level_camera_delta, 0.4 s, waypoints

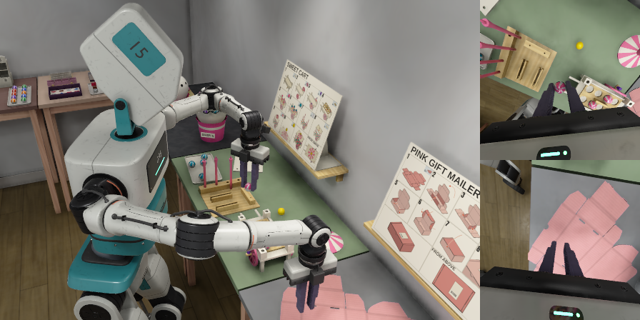R 185 946 811, 0 100 0, 93 0 36, 20. L 40 898 1306, -1 100 1, 84 1 -54, 30. Base. Camera 1054, 0 52 85, 100 -1 0

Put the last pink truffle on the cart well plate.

R500500500500500500500 L542521421499529499499 B500500500
